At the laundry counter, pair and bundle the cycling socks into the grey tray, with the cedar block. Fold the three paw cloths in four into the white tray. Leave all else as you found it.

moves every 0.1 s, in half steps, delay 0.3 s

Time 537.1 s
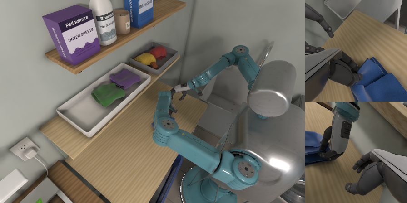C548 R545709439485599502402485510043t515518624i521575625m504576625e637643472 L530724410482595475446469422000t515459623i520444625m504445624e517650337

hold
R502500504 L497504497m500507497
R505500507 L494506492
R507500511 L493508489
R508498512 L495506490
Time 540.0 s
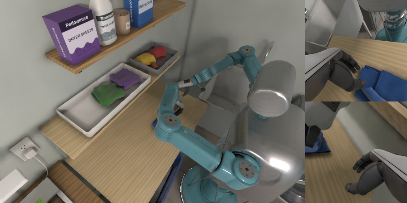C548 R551709448485599501402485510043t515518624i521575625m504576625e647644473 L538713406466593486414463466029t515475624i521431625m504431625e519646339

L508506472499536504500
L506508474499536504500
L505508475499534504500
L505506478499532504500
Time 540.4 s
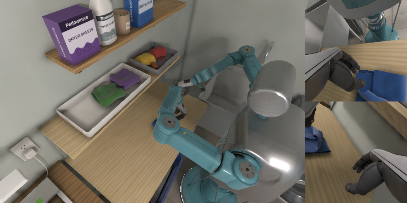C548 R551709448485599501402485510043t515518624i521575625m504576625e647644473 L540714400460592497409460491029t515475624i521431625m504431625e518645336

L506506481499528504500
L504506485499524504500
L502504491500514503500e500492497
hold
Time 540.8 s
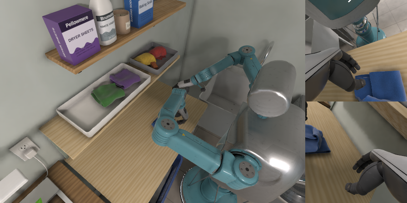C548 R551709448485599501402485510043t515518624i521575625m504576625e647644473 L541715395457590507411457514029t515475624i521431625m504431625e516645334

hold
hold
L498504496500508503500t500498500i500502500m500502500
L495510490502518504500t500497500i500501500m500501500
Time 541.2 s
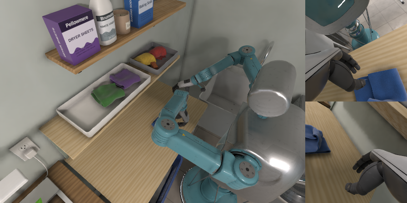C548 R551709448485599501402485510043t515518624i521575625m504576625e647644473 L542716393457589512414455524029t515475624i521431625m504431625e516645334

L490518487502524504500t501492498i500504499m500503499
L489524485502526504500t500499500i500500501m500501500
L486528486502524504500t500496499i500503499m500502499
L486530486502520504500t499503501i500499500m500499500
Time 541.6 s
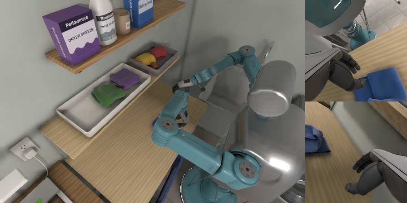C548 R552709448485599501402485510043t515518624i521575625m504576625e647644473 L541717392456588516417453529026t515474624i521432625m504433625e516645333

L485528490500514503500
L483526496t500503501m500499501
L483520501500502500500
L483512504
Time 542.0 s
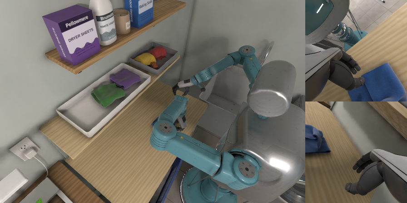C548 R551709448485599501402485510043t515518624i521575625m504576625e647644473 L538723390457587525424450543020t515470623i521435625m504434624e514648331

L486506507
L488502508
L488500508
L489498507
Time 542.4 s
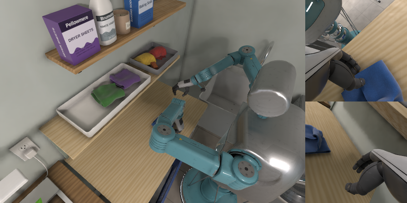C548 R551709448485599501402485510043t515518624i521575625m504576625e647644473 L535727390457587526426450545025t515473624i521433625m504433625e514650330

L493494505
L497488503e502486501
L497484503
L497484503
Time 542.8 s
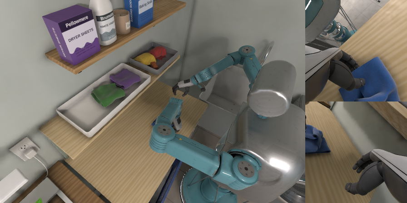C548 R551709448485599502402485510043t515518624i521575625m504576625e647644473 L532727391457587526426450545025t515473624i521433625m504433625e514651330

hold
hold
L498500499
hold
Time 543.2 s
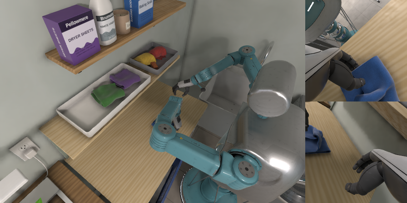C548 R552709448485599501402485510043t515518624i521575625m504576625e647644473 L531724392457587526426450545025t515473624i521433625m504433625e514649330

hold
L501498498500502500500t500499500i500499501m500501500
L504498498t500495500i500503501m500505500
L504500498i500504500m500505500
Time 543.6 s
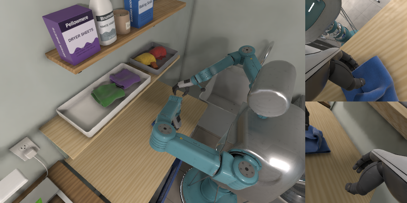C548 R551709448485599501402485510043t515518624i521575625m504576625e647644473 L531724392457587526426450545025t515473624i521433625m504433625e514649330

L504500498t500495500i500506500m500505500
L503500497t500496500i500506500m500505500
L503500497t500496500i500505500m500505500
L504502498t500496500i500506500m500506500
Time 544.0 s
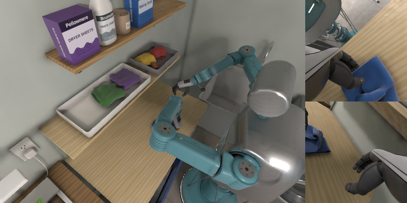C548 R551709448485599501402485510043t515518624i521575625m504576625e647644473 L532724391458587526426450546018t515469624i521435626m504437626e514648330

Lt500496500i500506500m500506500
Lt500496500i500506500m500506500
L501500498t500496500i500507499m500506499
Lt500495500i500507499m500506500
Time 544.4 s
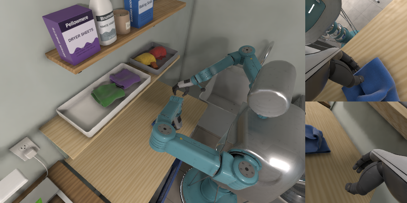C548 R551709448485599501402485510043t515518624i521575625m504576625e647644473 L532724391458587526426450546007t515465624i521442626m504443626e514648330

Lt500494500i500507499m500505500
Lt500494498i500505498m500502499
Lt501484495i499511496m500506497
Lt502476491i498514494m501508495
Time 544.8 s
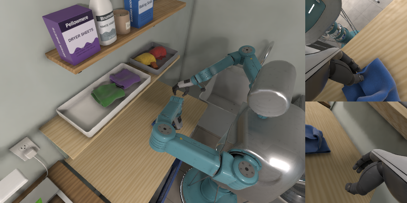C548 R551709448485599501402485510043t515518624i521575625m504576625e647644473 L533724391458587526426450546000t515463625i521447626m504449626e514648330

Lt502473490i498515494m501509496
hold
hold
Lm501507496
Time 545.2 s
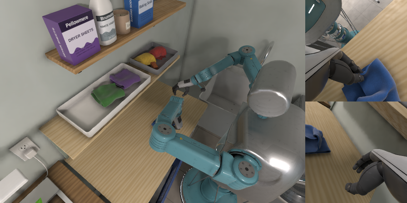C548 R551709448485599501402485510043t515518624i521575625m504576625e647644473 L533724391458587526426450546000t515463626i521451625m504452626e514648330

hold
L502500501
L502500504
L503498505
L506498508
L508496512
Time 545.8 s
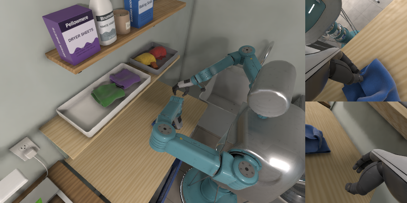C548 R551709448485599501402485510043t515518624i521575625m504576625e647644473 L533724391458587526426450546000t513463626i517450625m505452626e514648330

L508496515
L510496516
L510498516
L510498516
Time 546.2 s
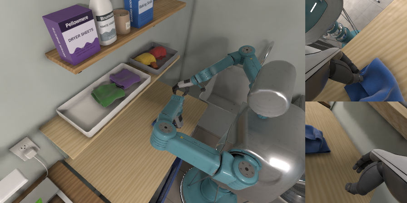C548 R551709448485599502402485510043t515518624i521575625m504576625e647644473 L534723393458587526426450546000t513463626i517450625m505452626e515649332

L510498516
L510500516502500501500
L510500516
L509500518
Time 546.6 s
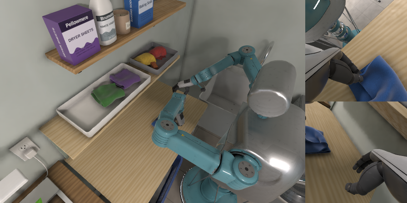C548 R551709448485599502402485510043t515518624i521575625m504576625e647644473 L536723397458587526426450546000t513463626i517450625m505452626e516649335

L509502518
L508502515
L508500512
L507500511e508496512
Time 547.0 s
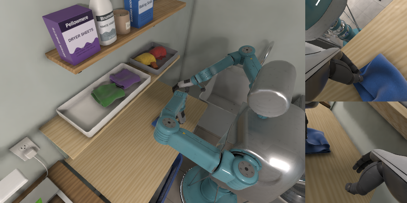C548 R551709448485599502402485510043t515518624i521575625m504576625e647644473 L538723400457586527427450546000t513463626i517450625m505452626e518649338

L506502508e506492508
L502500504e503498505
hold
L500500500
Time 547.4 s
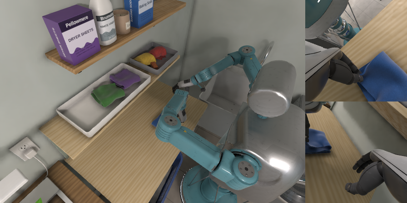C548 R551709448485599502402485510043t515518624i521575625m504576625e647644473 L540723403457586527427450546000t513463626i517450625m505452626e520650341

hold
hold
L502502504
L502502507498498499500
L502504510
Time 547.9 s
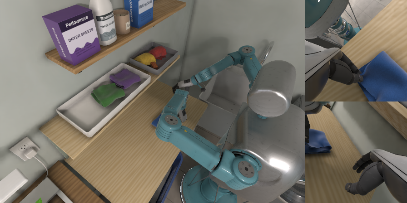C548 R551709448485599501402485510043t515518624i521575625m504576625e647644473 L540723403457586527427449546000t513463626i517450625m505452626e521650342

L502504507t504475490
L500502503t503481493i503510496m500502497
L499498502t502489496i503504498m500499498
L500496500t501501499i502491501m500491500
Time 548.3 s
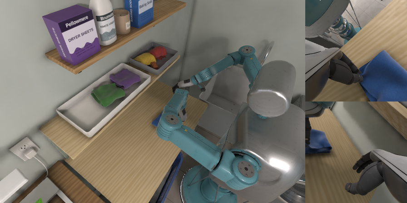C548 R551709448485599501402485510043t515518624i521575625m504576625e647644473 L541724405458587526426450545000t513463626i517450625m505452626e521650343

L504496498t500497499i501498499m500496500
L507496495t500503499i501494499m499491500
L508494494t500502500i501498499m500497500
L509492492t500508500i500492500m500493500
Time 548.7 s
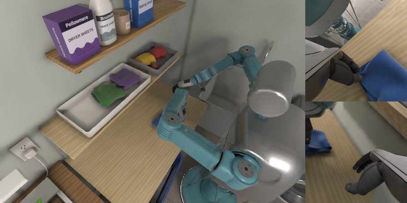C548 R551709448485599501402485510043t515518624i521575625m504576625e647644473 L541723405458587526426450545001t515462625i520445626m505446625e522650343

L511490491t500504500i500497500m500498500
L509486489498494499500t500508500i500493500m500493500
L506482490498488496500t500511500i500490500m500489500
L502480494497486495500t500515500i500486500m500485500
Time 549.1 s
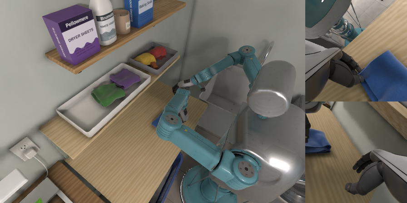C548 R551709448485599501402485510043t515518624i521575625m504576625e647644473 L543722403457587526426450545012t515466624i521439625m504440625e521649343

L498480499496484492500t500501500i500499500m500499500
L494484500496480492500t500502500i500499500m500499500
L490490499495478490500t501505500i500495500m500495500
L488494498496476489500t500513500i500487500m500487500e495500493
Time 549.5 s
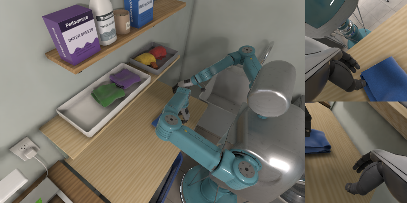C548 R551709448485599501402485510043t515518624i521575625m504576625e647644473 L544718401458588521421453540036t515479624i521427625m504427625e520648341

L486494498496474489500t500513500i500487500m500487500
L481496497496472489500m500492500
L480498496498472487500
L477498496499470486500
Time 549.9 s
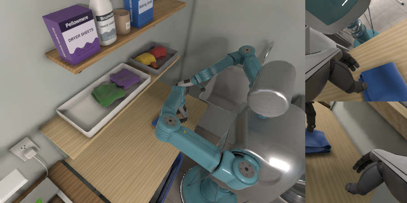C548 R551709448485599501402485510043t515518624i521575625m504576625e647644473 L542716401462592512412460526050t515485625i521421625m504420625e520648340

L480498496499468486500
L477500496500468484500
L475500495500468484500
L472500492500466484500e485506471
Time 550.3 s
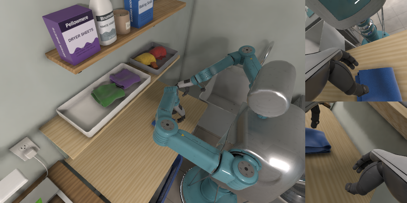C548 R551709448485599501402485510043t515518624i521575625m504576625e647644473 L538715400470595502405470507061t515491624i522415625m504415625e517650337

L474502494503466484500
L474502494504466485500
L475504492504468485500
L475502492504468485500
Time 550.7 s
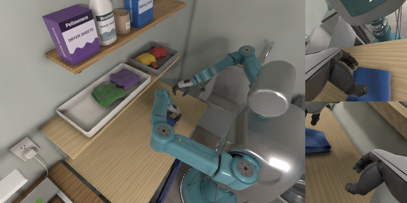C548 R551709448485599501402485510043t515518624i521575625m504576625e647644473 L533715398482598496403481482061t515491624i522415625m504415625e514652331

L475504492506466487500
L475504492509468487500
L477504493509468487500e489508457
L478504492508470488500
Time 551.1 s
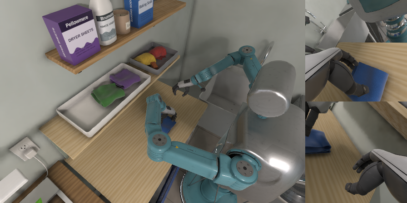C548 R551709448485599501402485510043t515518624i521575625m504576625e647644473 L528716397494600496409493458061t515491624i522415625m504415625e511656323

L480504493508472491500
L482504493508472491500
L484504494508472491500
L488506495509476492500
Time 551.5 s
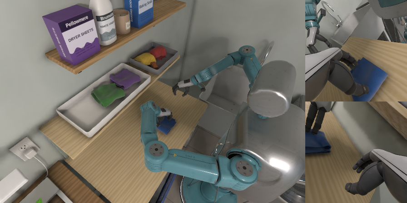C548 R552709448485599501402485510043t515518624i521575625m504576625e647644473 L523717395503600502421504438061t515491624i522415625m504415625e508658314

L491506495509478492500
L493504496508480494500
L494504498507482495500
hold
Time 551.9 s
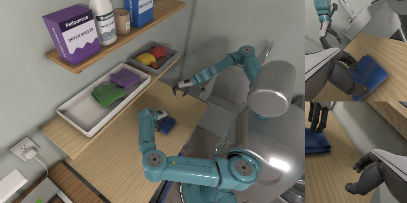C548 R551709448485599501402485510043t515518624i521575625m504576625e647644473 L520718395508599509435512425061t515491624i522415625m504415625e507660306

hold
hold
L501504498
L501506498
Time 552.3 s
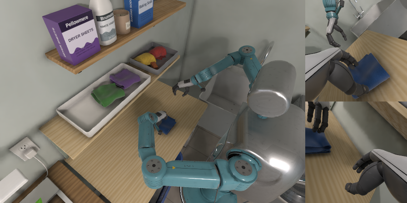C548 R551709448485599501402485510043t515518624i521575625m504576625e647644473 L519719394510599514444517419061t515491624i522415625m504415625e507662300

L500512497500502500500
L498516499501504498500
L498520499501506498500
L498522499500506500500e502508504
L503524500e501506508
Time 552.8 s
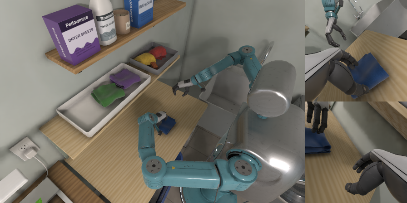C548 R551709448485599501402485510043t515518624i521575625m504576625e647644473 L519720394510599514443517419061t515491624i522415625m504415625e507663300

L502522501500502500500
L503522503
L502518504
L502514504
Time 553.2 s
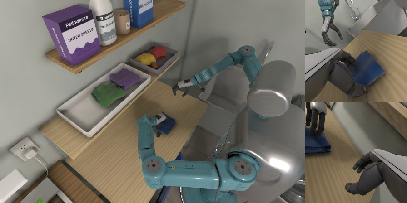C548 R551709448485599501402485510043t515518624i521575625m504576625e647644473 L519725394511598514441518422061t515491624i522415625m504415625e508665302

hold
L500504500
hold
hold
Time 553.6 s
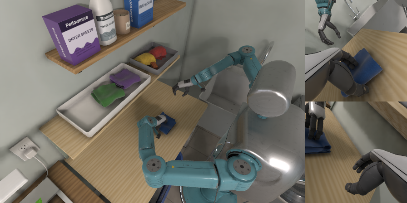C548 R551709448485599502402485510043t515518624i521575625m504576625e647644473 L520729394511598514440518422061t515491624i522415625m504415625e508668303

L500500500i499500500
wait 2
L500502500
Li500500501
L500504500
hold
Lt500497500i500501500m500503500
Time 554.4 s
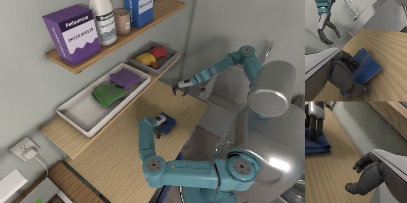C548 R552709448485599501402485510043t515518624i521575625m504576625e647644473 L520729394511598514440518422061t515492624i521415625m504415625e508668303

L500502503503500500500i500500499m500501500
L502502504505502497500t501490500i500504500m500503500
L502502504505502497500t501482498i500510499m500506499
L503502505504500498500t501480497i500512499m500508499
L503500505503498497500t502476494i500517497m500512498
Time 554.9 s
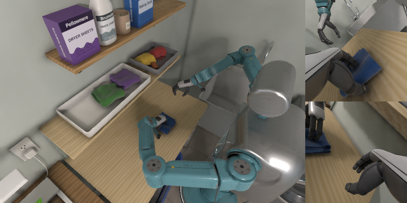C548 R552709448485599501402485510043t515518624i521575625m504576625e647644473 L520729395511598515440519422059t515490624i521416626m504416625e508669303

L503502503503500497500t501484496i500514498m500511499
L503502503505500497500t500493499i500508499
L503502505505500497500t499502502i500503500m500505500
L502504504504500495500t499505503i500500501m500503501
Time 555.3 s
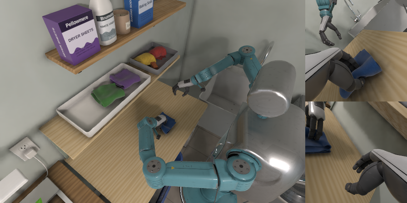C548 R552709448485599501402485510043t515518624i521575625m504576625e647644473 L521729396514597518440523423027t516469622i521428624m504425624e508670303

L505504504504500495500t499504502
L505502504505500497500t499504501i500499500m500501500
L502500504507500495500t499505501i500499500m500500501
L502502504507500495500t499506502i500498501
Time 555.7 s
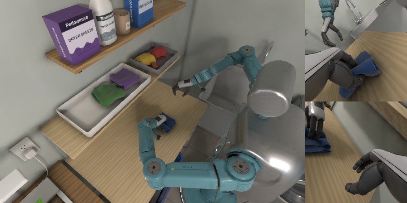C548 R552709448485599502402485510043t515518624i521575625m504576625e647644473 L521729397516596521441527424017t516465622i521434624m504432624e509673302

L503502503508500494500t500502501m500501500
L503502503509500492500i500498501m500501500
L503504503509500492500t501490498i500504499m500503499
L503504505512500492500t502482495i500510497m500506498
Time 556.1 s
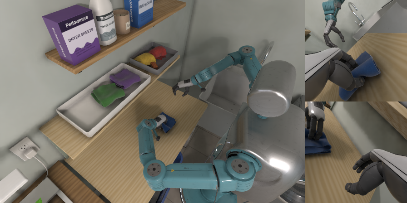C548 R551709448485599501402485510043t515518624i521575625m504576625e647644473 L522729398520595526442532425023t515471624i521434625m504433625e510675302

L502502504513500490500t502476491i500515495m500509497
L503502503516500487500i500513496
L502504501516500487500t501485494m500506498
L502504501509500492500m500506498
